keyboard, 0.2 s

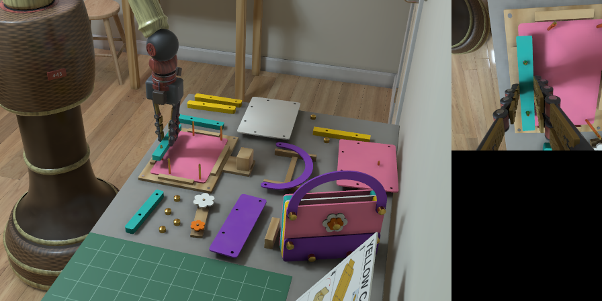R -165 904 1374, -2 100 1, 96 2 -29, 23. Base. Camera 973, 0 57 82, 100 0 0

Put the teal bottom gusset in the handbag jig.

> d1 f12 x2
